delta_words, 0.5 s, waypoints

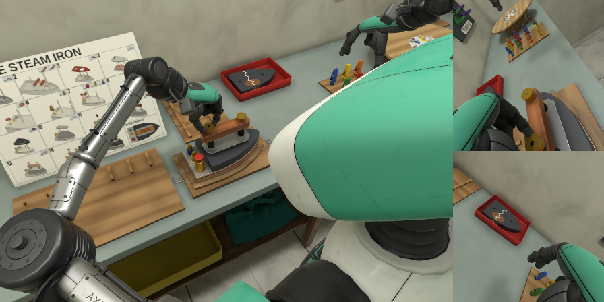R 322 412 652, 0 100 1, -45 -1 89, 96, tips 15 -12 123, 24 106 124, 6 106 125, -10 40 66, -21 39 59. L -53 502 531, 3 100 4, -79 5 -61, 9, tips 16 -30 124, 15 -64 125, 7 -45 63, -10 -42 56, -22 -42 51. Base. Camera 655, -1 75 67, 100 2 0

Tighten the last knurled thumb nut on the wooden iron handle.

R down 1 away 1 tipaway 0t501499500m500500500r500500500l500500500 L right 1 down 2 away 1 cw 24 open 3t500502500i500498500m500500500r500501500l500500500 B500500500
